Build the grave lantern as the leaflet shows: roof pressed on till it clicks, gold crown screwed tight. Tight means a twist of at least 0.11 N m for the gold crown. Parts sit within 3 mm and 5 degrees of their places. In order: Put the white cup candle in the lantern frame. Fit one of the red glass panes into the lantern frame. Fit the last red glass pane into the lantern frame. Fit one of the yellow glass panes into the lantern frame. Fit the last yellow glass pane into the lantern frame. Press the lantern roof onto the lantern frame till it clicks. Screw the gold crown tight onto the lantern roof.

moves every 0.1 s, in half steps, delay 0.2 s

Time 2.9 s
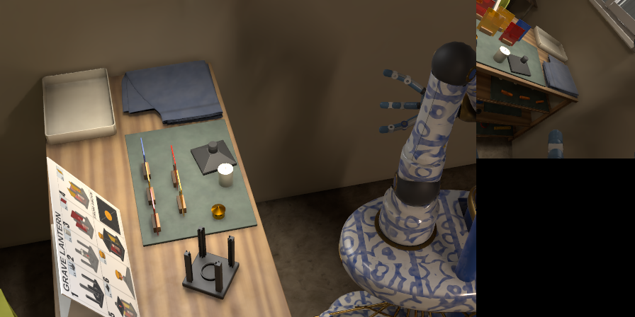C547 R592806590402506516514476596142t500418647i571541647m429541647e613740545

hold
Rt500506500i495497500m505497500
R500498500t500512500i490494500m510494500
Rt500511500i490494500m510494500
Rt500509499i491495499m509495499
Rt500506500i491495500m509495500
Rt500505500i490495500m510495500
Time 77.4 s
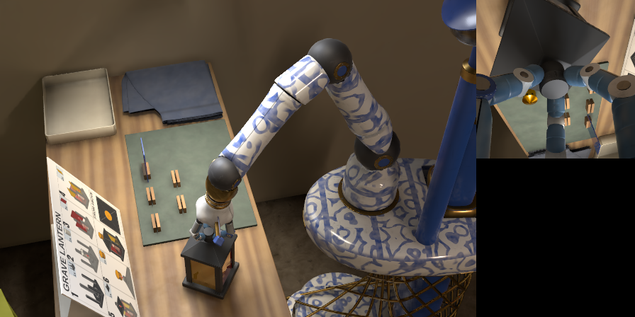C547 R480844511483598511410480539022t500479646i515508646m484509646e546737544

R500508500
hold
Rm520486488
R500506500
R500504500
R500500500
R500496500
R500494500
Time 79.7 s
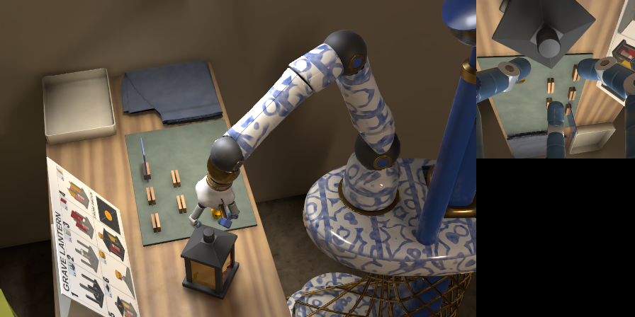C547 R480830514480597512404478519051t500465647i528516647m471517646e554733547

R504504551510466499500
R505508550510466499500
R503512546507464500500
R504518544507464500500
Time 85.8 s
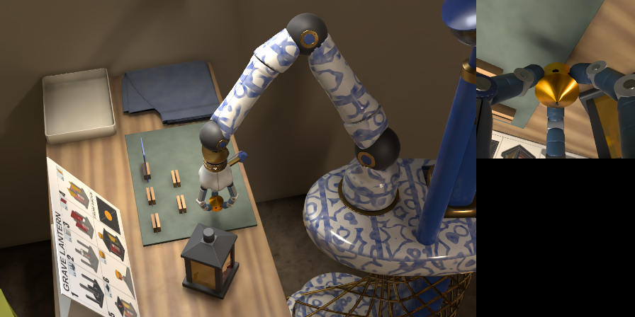C547 R483864553499600500518501402030t500479647i520512647m479512646e537746581

R498454468500462500500
R498454468499462497500t500506497i492495496m507496497e510496503
R498454468499464497500t500507497i491494496m509495496e507498504
R498454468500464500500t500508497i489493496m510494496
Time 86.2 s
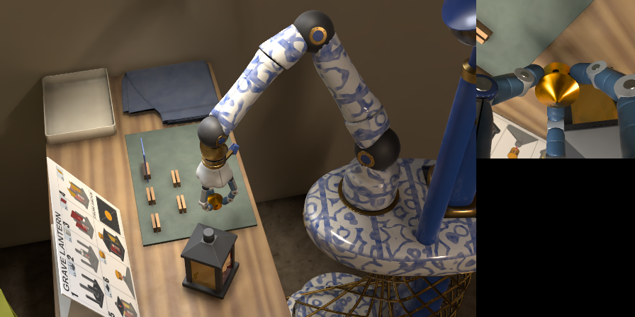C547 R482852545500600500548500412030t500479647i520512647m479512646e541743580

R496454467500462500500t500509496i488493495m511494495
R496456467501462498500t500506498i492495497m507496497
R497460466499462497500t500507497i491494496m508496496
R498464461498462499500t500506498i492495497m508496497
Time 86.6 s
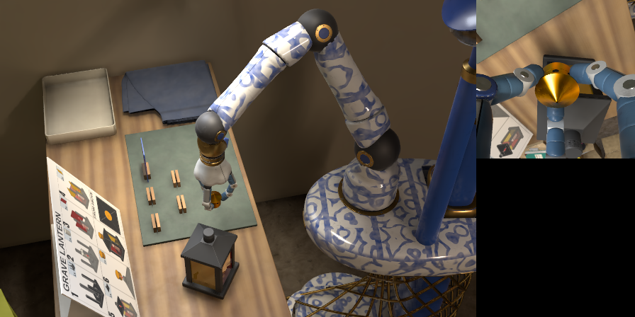C547 R482842538500600500571500430030t500479647i520512647m479512646e543742580

R497470458500462500500t500507497i491494496
R496476456501462498500i492495496
R496480453501462498500
R497486451500464500500
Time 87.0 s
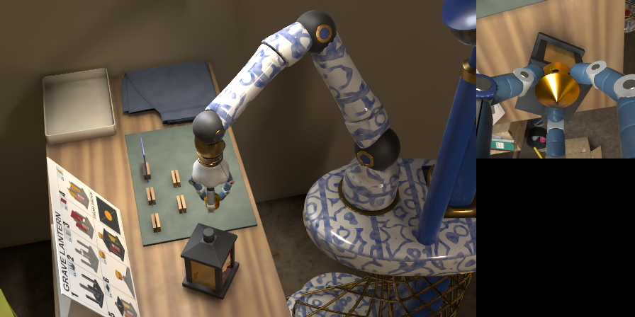C547 R482835530500600500588500453030t500479647i520512647m479513646e542742578

R497494447498464499500
R497498447498464499500
R498500450500466500500
R499506460499474502500
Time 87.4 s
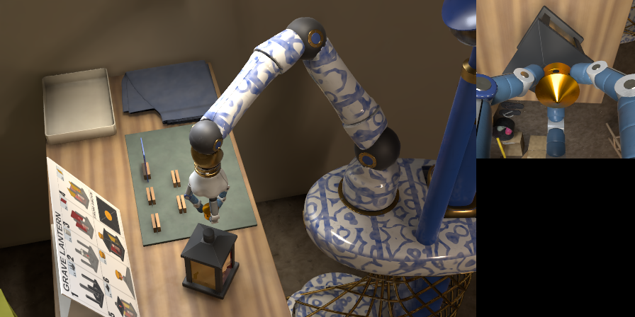C547 R481832519501600500598499479030t500479646i520512646m479513646e536745576

R499516474499484502500
R498516487500492500500
R500508496500496500500
R500502500
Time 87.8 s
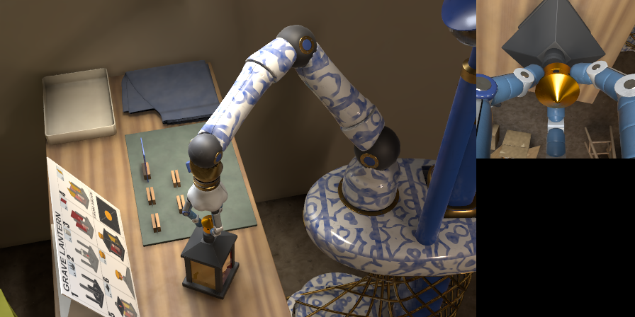C547 R481835511501600500600499496030t500479646i520512646m479513646e531748573

hold
hold
hold
R496508502498502499500
R493514503
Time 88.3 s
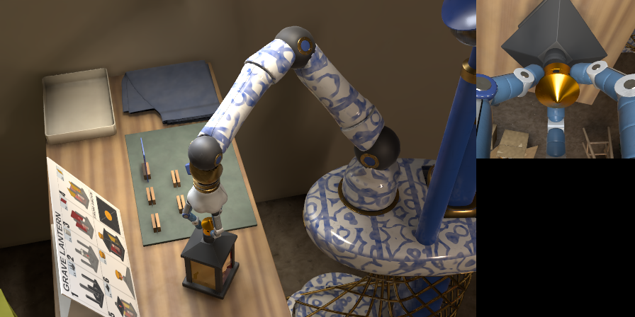C547 R481835511501600500600499497030t500479646i520512646m479513646e530749573

R493516503
R497514501
R501512498
R500510500
